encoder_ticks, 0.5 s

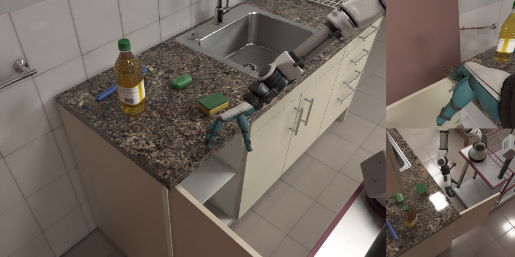R joints 43 39 64 126 53 20 -66, 700 144 979, -38 53 -76, 78 63 5, 96, tips 15 -12 123, 21 106 124, 4 106 125, -13 107 122. Camera 271 755 1728, 50 -54 -68, -73 -68 0
2533,2487,2773,3479,2655,2279,1294,96,15,-12,123,21,106,124,4,106,125,-13,107,122

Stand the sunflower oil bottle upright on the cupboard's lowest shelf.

2557,2482,2848,3404,2826,2041,1368,96,15,-12,123,21,106,124,4,106,125,-13,107,122
